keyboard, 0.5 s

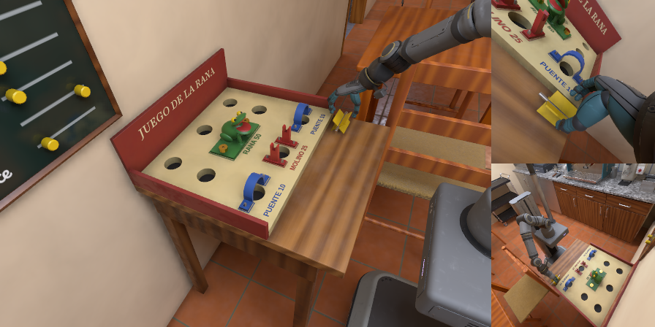R 256 566 769, 0 100 0, -87 0 50, 53, tips 12 6 104, 18 72 105, 3 72 105. Base. Camera 623, -5 70 71, 100 8 0

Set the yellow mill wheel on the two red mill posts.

> f12
